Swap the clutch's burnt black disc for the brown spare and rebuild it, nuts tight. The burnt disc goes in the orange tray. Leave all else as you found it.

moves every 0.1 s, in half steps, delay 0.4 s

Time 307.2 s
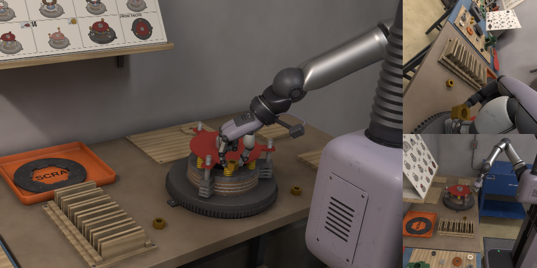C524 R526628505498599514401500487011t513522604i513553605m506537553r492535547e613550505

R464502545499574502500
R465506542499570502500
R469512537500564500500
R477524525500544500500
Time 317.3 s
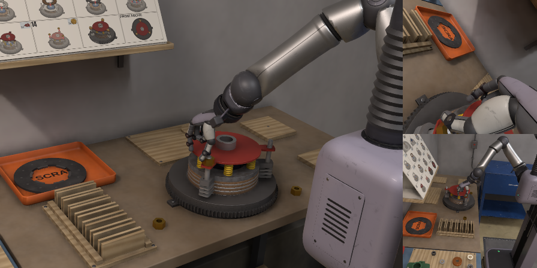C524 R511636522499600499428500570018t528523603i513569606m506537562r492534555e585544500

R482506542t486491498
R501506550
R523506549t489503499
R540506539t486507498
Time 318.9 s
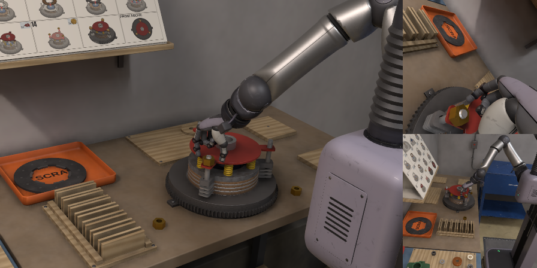C524 R515636518500600499428500569027t500513602i513569606m506537562r492534555e587543499

hold
R497502501500498500500
R498504504500486500500
R498504504500474500500
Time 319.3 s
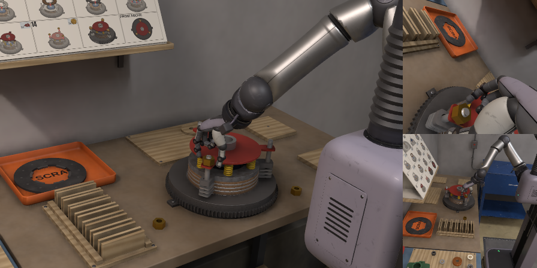C524 R515636518500600499428500569030t512510604i513569606m506537562r492534555e587543499

R498504504500466500500
R497504501500462500500
R498504499500460500500
R498504499501460498500e497482481
R497504501500460500500e510494496
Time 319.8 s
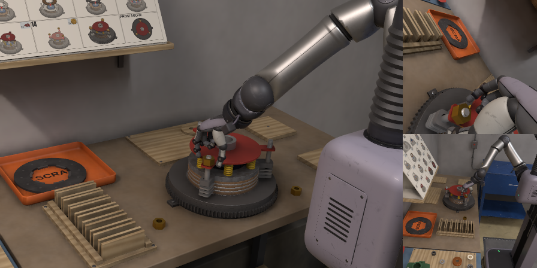C524 R515636518500600499421500562030t513511604i513569606m506537562r492534555e589544500

R495502502500456500500
R496502505500450500500
R500502506500444500500
R502502505500432500500
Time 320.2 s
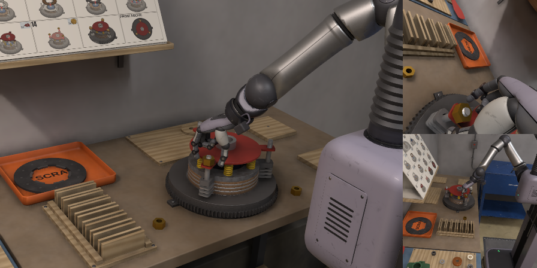C524 R515637518501600499408501539030t513511604i513569606m506537562r492534555e588543499

R501502503500420500500
R501502503501432503500
R500502504501458503500
hold
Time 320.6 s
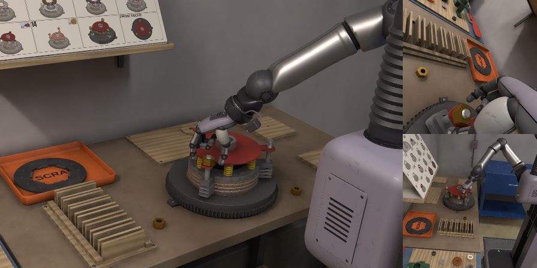C524 R515637518500600499401501513030t513511604i513569606m506537562r492534555e602560513

Rt500502500i500499499
Rt500505500i500495499
Rt500505500i500495500
Rt500504500i500495500
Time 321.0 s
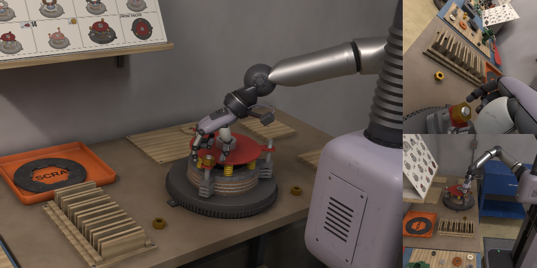C524 R515637518500600499402499478030t513511604i513569606m506537562r492534555e606571518

Rt500504500i500496500
Rt500504500i500495500
Rt500504500
Rt500504500i500496500
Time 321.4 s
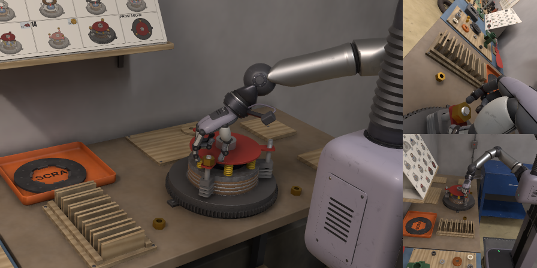C524 R515637518500600500403499477022t513515604i513563605m506537562r492534555e606571518

Rt500504500i500496500
Rt500504500i500495500
Rt500504500i500501500
Rt500504500
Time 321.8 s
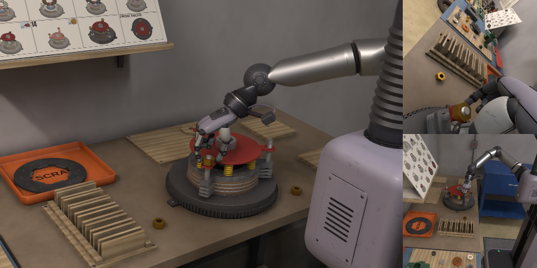C524 R515637518500600500403500477016t513519604i513559605m506537562r492534555e606571518

Rt499501499i500496499
Rt501516495i503480494m500500499r500500499
Rt503530486i505467485m500500497r500500497
Rt505537480i507462479
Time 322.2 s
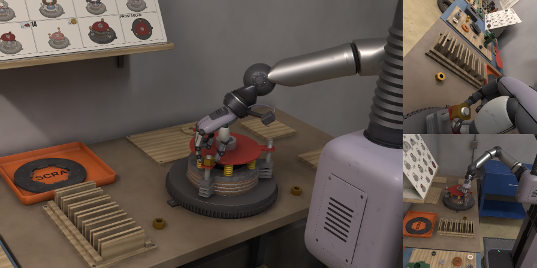C524 R515637518500600500403500477012t513523604i513558606m506537562r492534555e606571518

Rm500500497r500500498
Rm500500497r500500498
Rr500500498
Rm500500497r500500498
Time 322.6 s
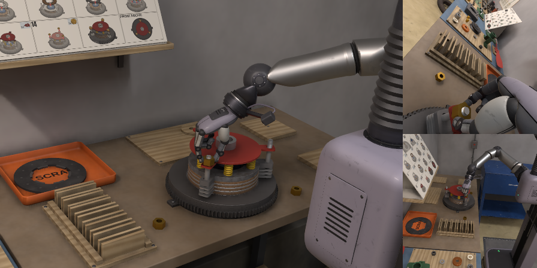C524 R515637518500600500403500477008t513525604i514555605m506537560r492534553e606571518

hold
Rm500500498r500500498
hold
R497504501498524499500t506535480m500501498r500501498
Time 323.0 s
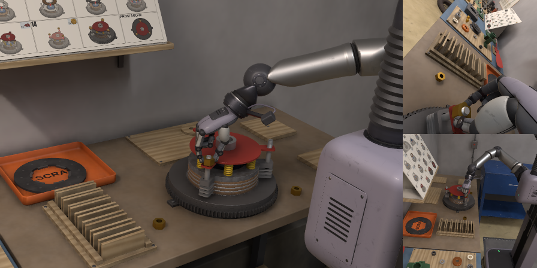C524 R515637518500600500403499477008t513526604i513556605m506537556r492534550e606571518

R494504500499554497500
R493504497501576498500e452364434
R494504498500576500500e418342405
R494504498500566500500t506537480i507464479r500501499
R496504498498560499500
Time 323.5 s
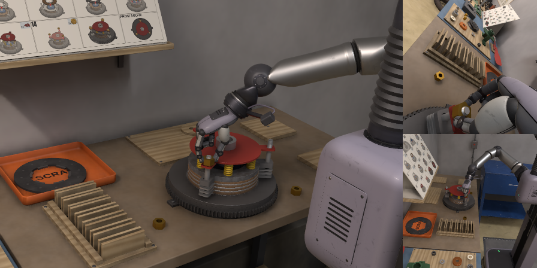C524 R515637518500600499401500490008t513526604i513556605m506538553r492535548e605567516

R497504501498556499500e351400334
R498504504500544500500t511537480
hold
R498504504
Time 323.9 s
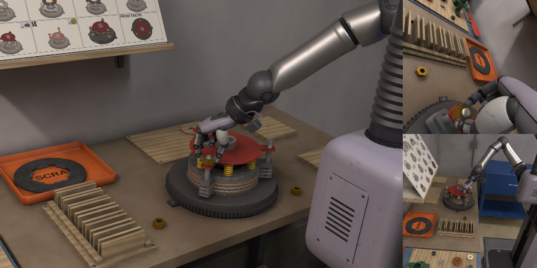C524 R515637518500600499405500531008t509525604i513554605m506538553r492536547e588543499

R497504501501504498500
R497504501
hold
hold
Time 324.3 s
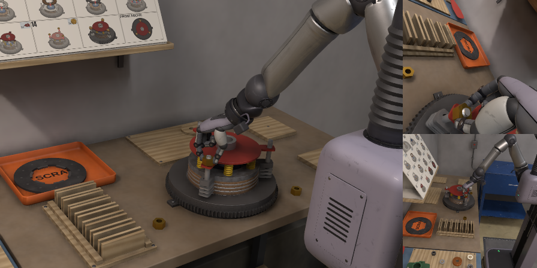C524 R515637518499600499413500549009t511525604i513555605m506538553r492536547e573536483

Re516494502
hold
Re524496510
hold
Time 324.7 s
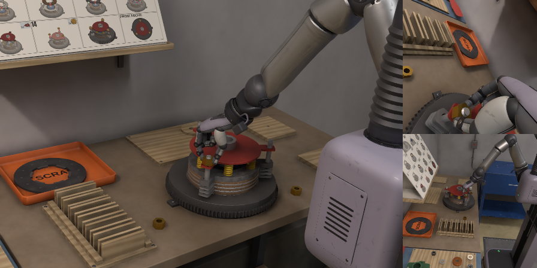C524 R515637519500600500413500550009t512525604i513555605m506538553r492536547e572536482

hold
Re516494502
hold
hold
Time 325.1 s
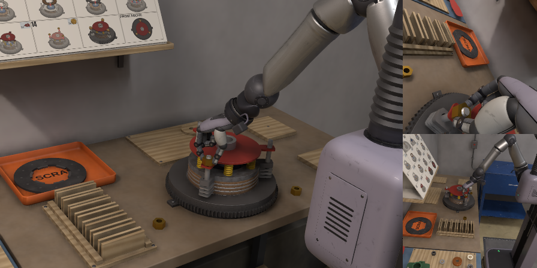C524 R515637518500600500413500550009t513525604i513555605m506538553r492536547e575536485

Re515496500
hold
hold
Re516494502
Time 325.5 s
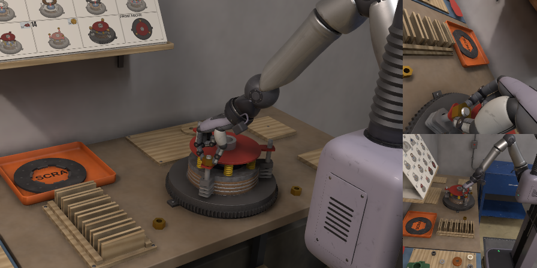C524 R515637519500600500413500550009t513525604i513555605m506538553r492536547e576537486

hold
hold
Re518496503
hold
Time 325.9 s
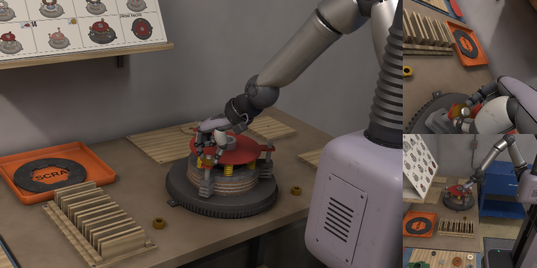C524 R515637518500600500413500550009t513525604i513555605m506538553r492536547e577537487

Re526500511
Re528502516
R497502501500528500500
R496504500500566500500e496492490
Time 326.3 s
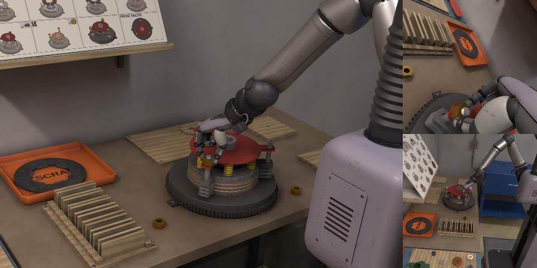C524 R515637518500600500413500550009t513525604i513555605m506538553r492536547e579538489

R496504500500596500500
R496504500500610500500
R496504500500616500500
R496504500500616500500e445508471
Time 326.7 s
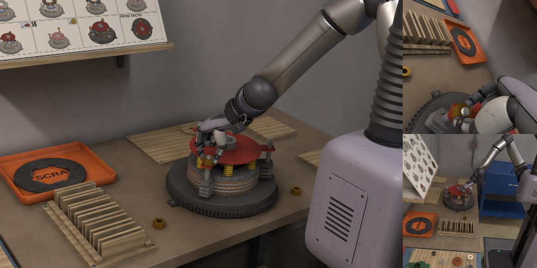C524 R515637519500600499422500562009t514525604i513554605m506538553r492536547e580538491

R496504498500590500500
hold
R498504499500520500500
hold
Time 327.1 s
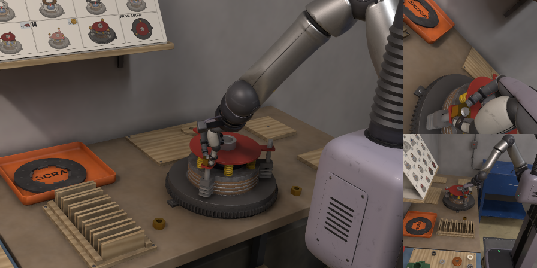C524 R515637518500600500477500597009t514525604i513554605m506538553r492536547e570539485

hold
R497504501500540500500
R497504503500578500500
R497504501500606500500
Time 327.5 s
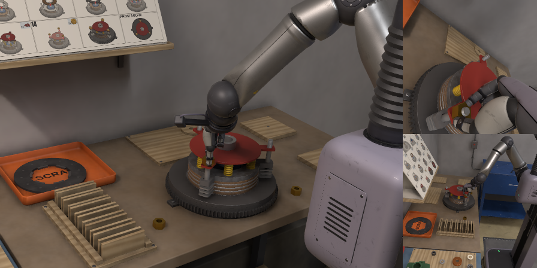C524 R515637518500600499499501600009t513525604i513555605m506538553r492536547e567540484

R497504501498614499500
R499504502498616499500t512537479e450542501
R500504500498610499500
R501502498499578497500e478530512
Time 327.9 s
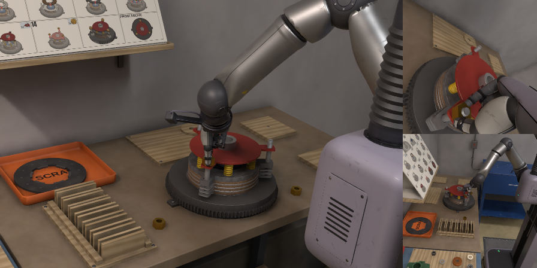C524 R515637518500600500534500594008t509525604i514555605m506538553r492536547e561544484

R502502496499542497500t519536480
Rt522536480
Rt524536479
hold
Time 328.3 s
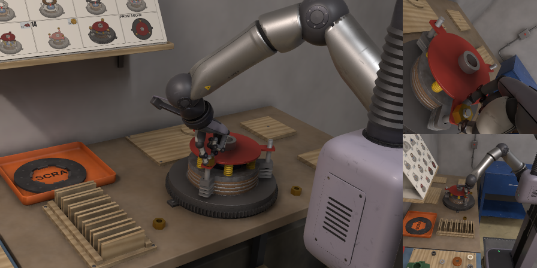C524 R515637519500600500583500556006t502527602i516553605m506538553r492536547e554552486

Rt519529487i502471484
Rt508511498i500490497
Rt500499500i500501500
Rt500498500i500502500
Rt500497500i499502500
Rt500496500i500502500
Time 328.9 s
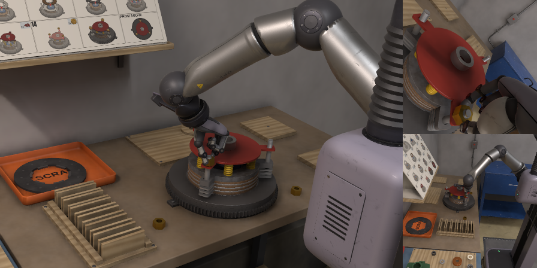C524 R515637519500600500586500551006t501526602i517553605m506538553r492536547e553553487

Rt505486501i499511500m500499504r500499504
Rt508488502i498514500m500500505r500498505
Rt508492501i496510499m500500505r500498506
Rt506497501i497501500m500500505r500499505
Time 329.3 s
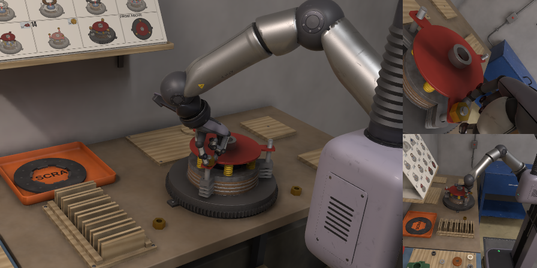C524 R516636518500600499586500551012t501523602i517558606m506538553r492536547e553553487

Ri498497500
Rt502500500m500499503
Rr500500501
hold
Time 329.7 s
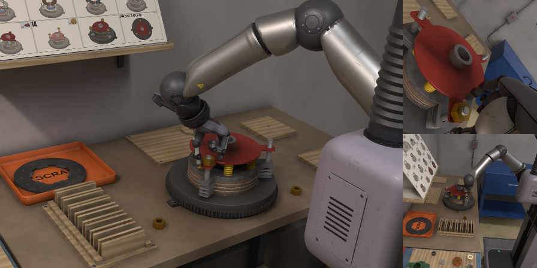C524 R515637518500600499586500551029t510512604i514570605m506537559r492534553e553553487

hold
R497480503
R495458502500498500500
R490444498500484500500t501510499i500490499r500500499
R483450493500466500500t501502500i500497500r499500500
R476466486500442500500t501514498i501487498m500500499r500500499
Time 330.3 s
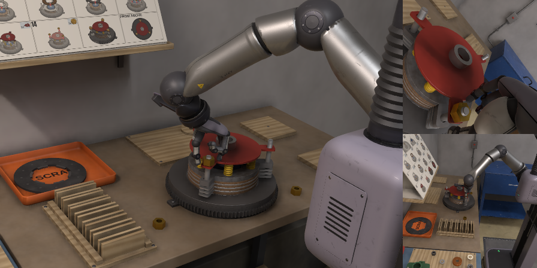C524 R515635518500600499586500551027t512512604i513567605m506536562r492534555e553553487

R467484480502422501500t500497500i500503500m499500501r500500501
R462496476502406501500t500495501e534458475
R460500472500398500500i499507501e537460479
R459500470500394500500
